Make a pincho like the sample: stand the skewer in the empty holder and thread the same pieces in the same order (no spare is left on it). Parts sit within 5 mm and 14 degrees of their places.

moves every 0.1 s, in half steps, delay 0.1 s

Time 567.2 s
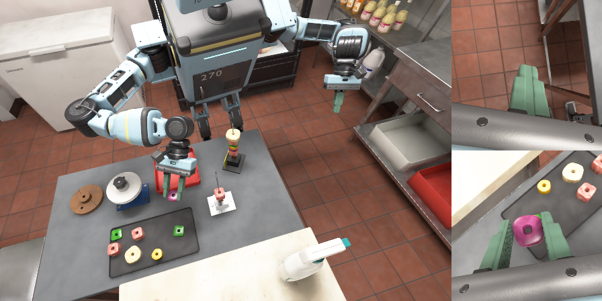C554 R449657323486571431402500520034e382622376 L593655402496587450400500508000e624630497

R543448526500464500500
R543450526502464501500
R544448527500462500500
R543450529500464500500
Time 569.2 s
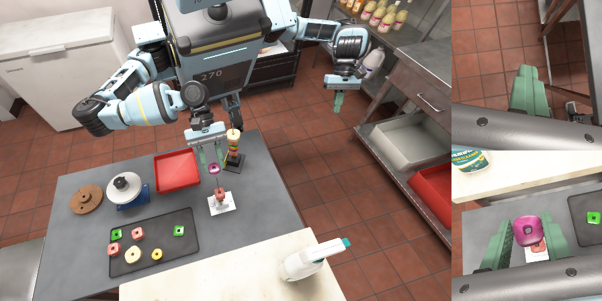C554 R482641333519571432404500474034e396616369 L593655402496587450400500508000e624630497

R500514500
R500516500
R500518500
R499524502
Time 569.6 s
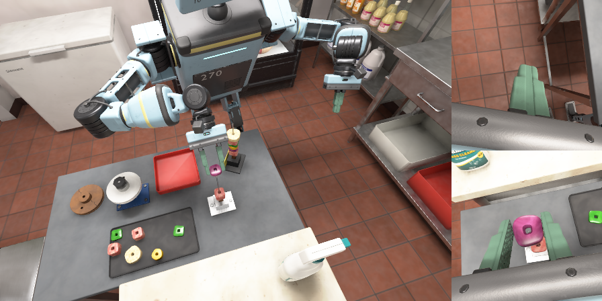C554 R482644333519571432404500474034e396618369 L593655402496587450400500508000e624630497

R499538502
R500554500
R498574499
R500588500e495536504
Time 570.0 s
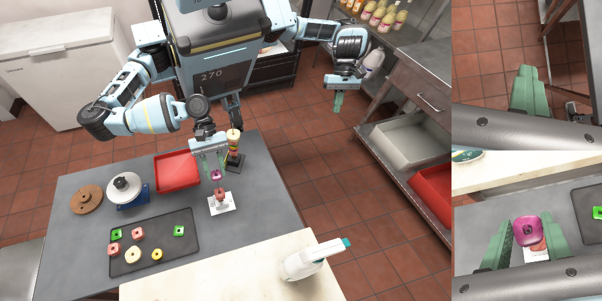C554 R482655333519571432404500474034e395624370 L593655402496587450400500508000e624630497

R500596500
R500592500
R499572502
R499548502
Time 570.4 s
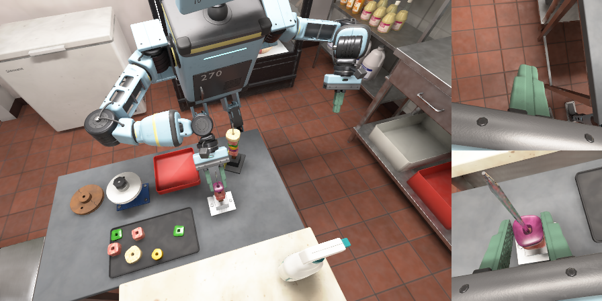C554 R482675333519571432404500474034e395633371 L593655402496587450400500508000e624630497

R500528500
R500518500
R500510500
R500508500
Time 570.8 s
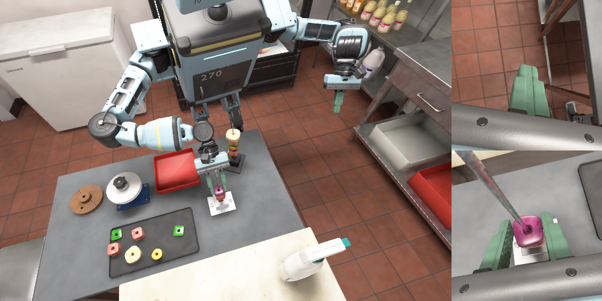C554 R482679333519571432404500473034e395635372 L593655402496587450400500508000e624630497

R500504500
R500502500
hold
hold
R500500500500500500520
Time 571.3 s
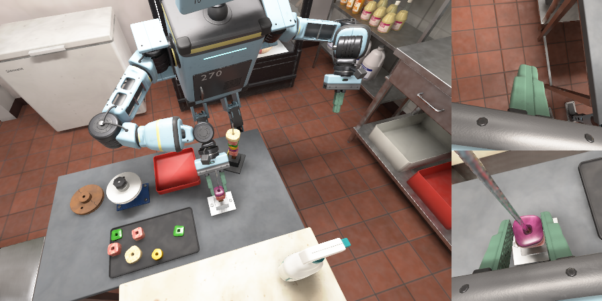C554 R482680333519571432404500473034e395636372 L593655402496587450400500508000e624630497

hold
hold
hold
R498494512
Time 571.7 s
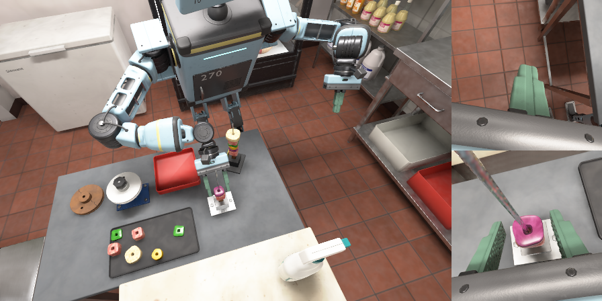C554 R482680333519571432404500473054e395636372 L593655402496587450400500508000e624630497

R491482532e491486500
R479472546
R465472547500502500497
R449482522500506500500
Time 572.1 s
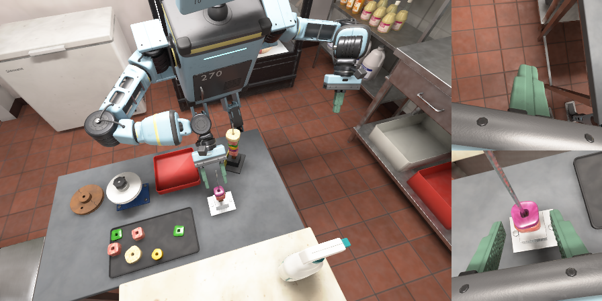C554 R478675342518571432403500474052e391633373 L593655402496587450400500508000e624631497

R433498485502510501500
R420510459502510501500
R412516444500512500500e432484540
R414518437500512500500e440484537
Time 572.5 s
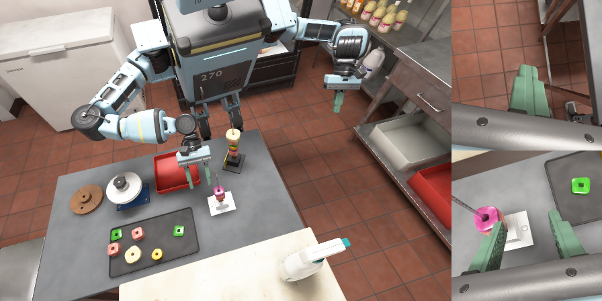C554 R461676335513571431402500482051e377631380 L593655402496587450400500508000e624630497

R418518433500512500500e452488533
R423520429500512500500e465494526
R428518420500514500500e479494518
R435518415500514500500
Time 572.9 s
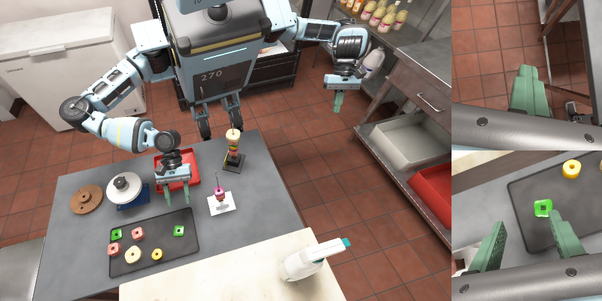C554 R444680319506571430400500491051e370629385 L593655402496587450400500508000e624630497

R443516410500512500500
R449520407500512500500
R455518406498512499500
R461524411500512500500
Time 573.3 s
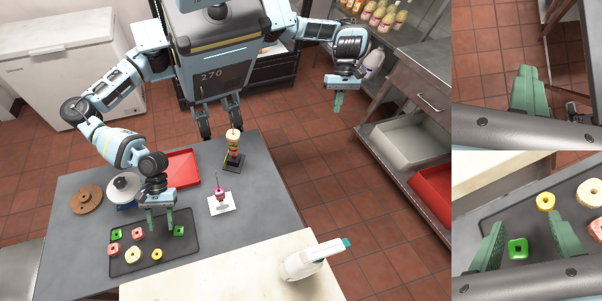C554 R432684299500571430400500500051e372630384 L593655402496587450400500508000e624630497

R465536423499510502500
R476544445499506502500e529514482
R488546473498504499500e520512488
R499534493498502499500
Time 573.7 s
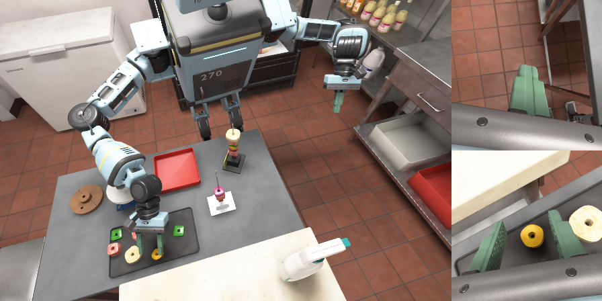C554 R426693287496571430400500506051e378633380 L593655402496587450400500508000e624630497

hold
R502504501
hold
hold
R502526501
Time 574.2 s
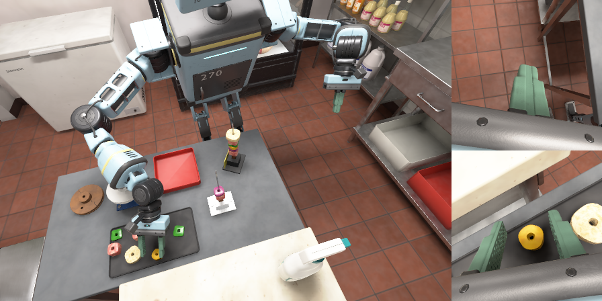C554 R426695287496571429400500506051e378634380 L593655402496587450400500508000e624630497

R501548503
R501550503
R502538501
R502522501
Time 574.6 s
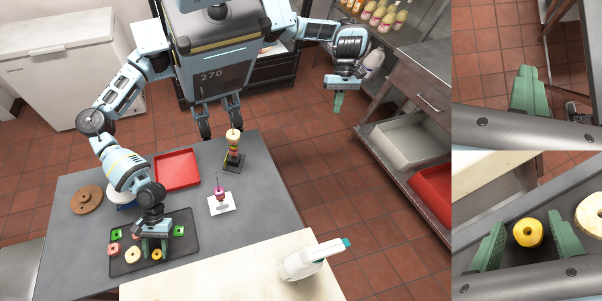C554 R426704287496571429400500506051e381639380 L593655402496587450400500508000e624630497

hold
hold
R500500500501500498482
hold
R500500500500500500500
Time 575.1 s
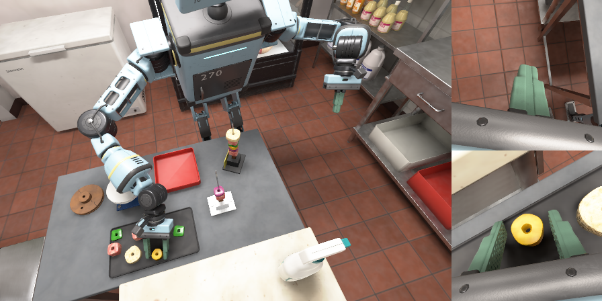C554 R426705287496571430400500506042e381639380 L593655402496587450400500508000e624630497

hold
hold
hold
R500474500
R501446503
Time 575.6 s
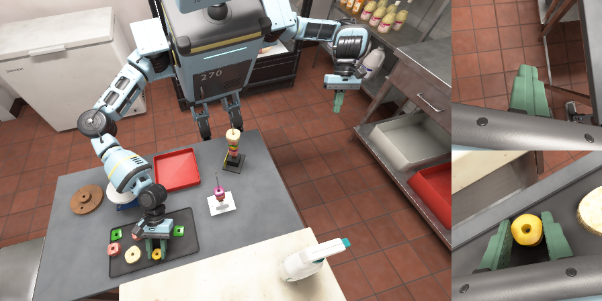C554 R426705288496571430400500506035e380638380 L593655402496587450400500508000e624630497

R506420506500498500500
R514412515500494500500e476458505
R530412533500488500500
R543422550502482501500
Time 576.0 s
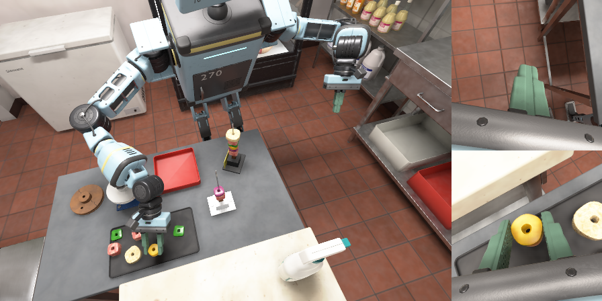C554 R429688290498571429400500503035e375630381 L593656402496587450400500508000e624630497

R553424557500480500500
R554428558500478500500
R554430558500478500500
R554428558500480500500
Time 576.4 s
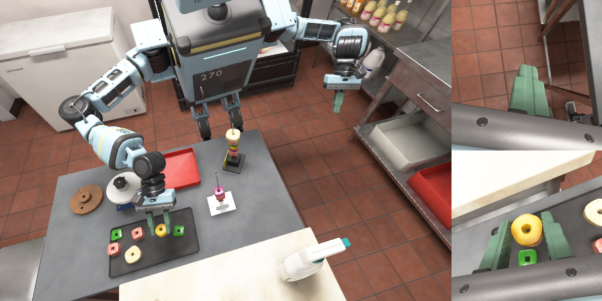C554 R440672302509571430401500487035e371626384 L593655402496587450400500508000e624630497

R554428558500480500500
R554428558500478500500e502472497
R553430557500478500500e502470497
R553430557500480500500
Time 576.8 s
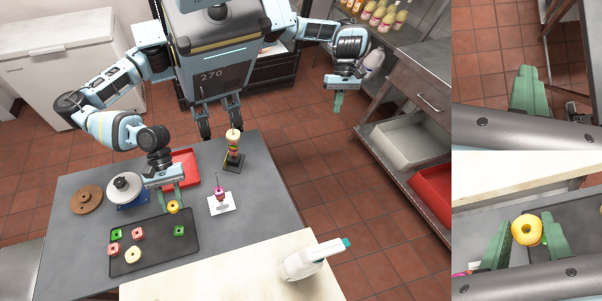C554 R452656315520571432404500472035e371620383 L593656402496587450400500508000e624630497

R554430558502480501500
R549436555502480501500
R538448542500484500500
R527464529500490500500
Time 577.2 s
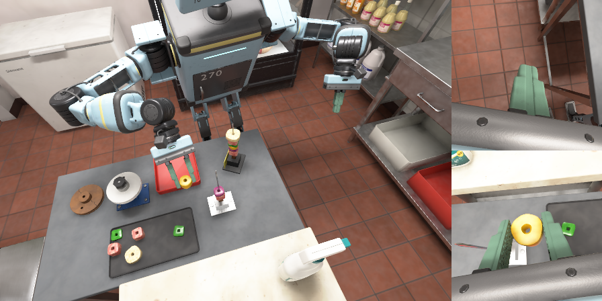C554 R463641327529571436409500458035e374616381 L593655402496587450400500508000e624630497

R514482515
R504494505500498500500
hold
hold
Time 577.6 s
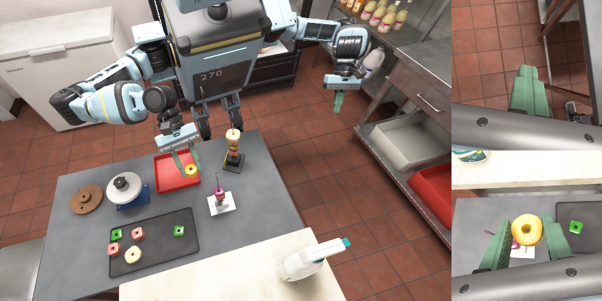C554 R466638330531571437411499455035e375615380 L593655402496587450400500508000e624630497

R520502502
R542504507
R560508511501500498500e549492470
R567508512
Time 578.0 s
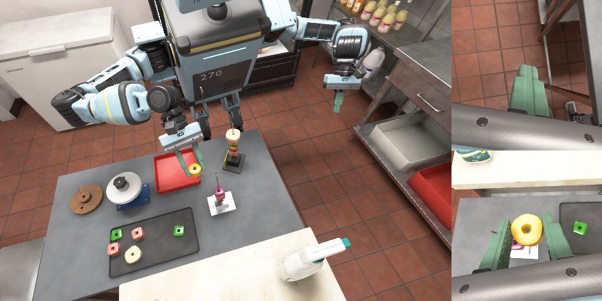C554 R472638331532571437411500455035e381614376 L593655402496587450400500508000e624630497

R556504511
R539506508
R519508504
R506510501
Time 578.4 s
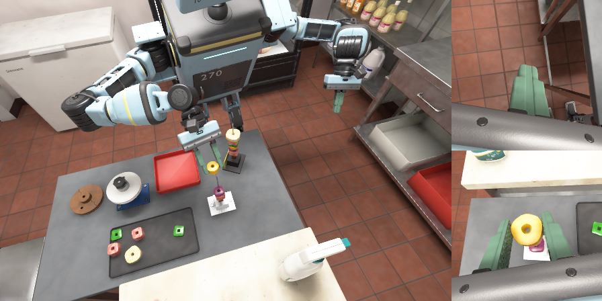C554 R482640333532571437411500455035e389614372 L593655402496587450400500508000e624630497

R500512500
R500516500
R500518500
R500524500
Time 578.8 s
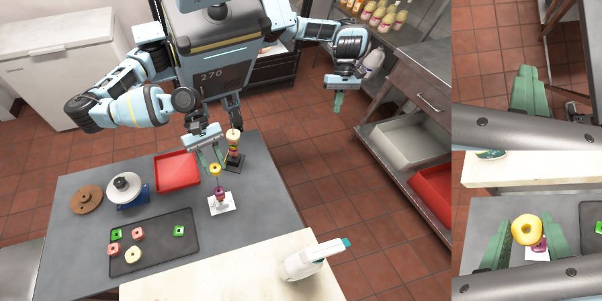C554 R483643333532571437411501455035e389616372 L593655402496587450400500508000e624630497

R500538500
R500554500
R500574500e496530503
R499588502e498538503
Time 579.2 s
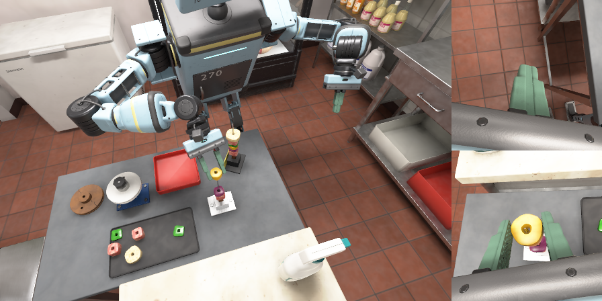C554 R483652333532571437411500455035e389621372 L593655402496587450400500508000e624630497

R501588503e498540503
R502580501e498536503
R500560500
R500540500
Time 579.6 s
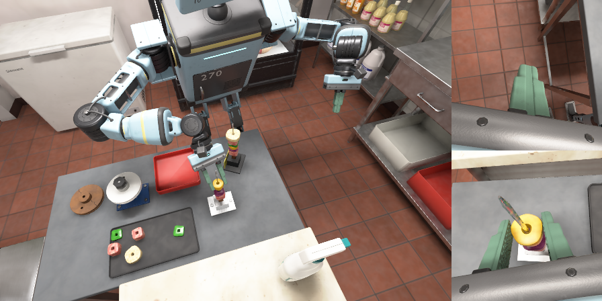C554 R483671333532571437411500455035e389629373 L593655402496587450400500508000e624630497

R500522500
R500514500
R500510500
R500508500
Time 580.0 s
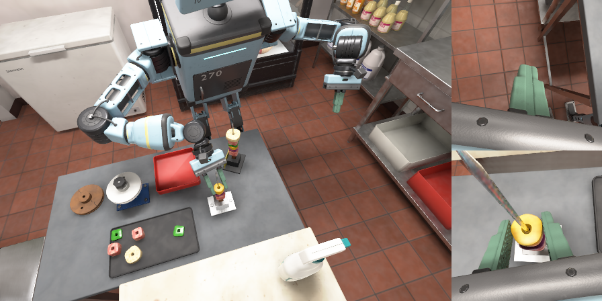C554 R483676333532571437411500455035e389631373 L593655402496587450400500508000e624630497

hold
hold
hold
R500498500500500500519
hold
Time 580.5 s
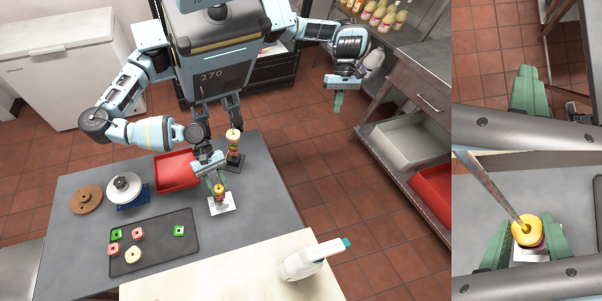C554 R483676333532571437411500455035e389631373 L593655402496587450400500508000e624630497

hold
hold
R494494510
R486484529
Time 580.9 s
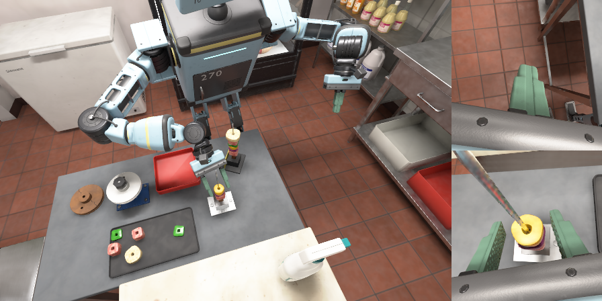C554 R483676333532571437411500455054e388631374 L593655402496587450400500508000e624630497

R472476542500502500500
R456476546500506500500e458484518
R439488527500510500500e449486526
R423510498500516500500e446496534
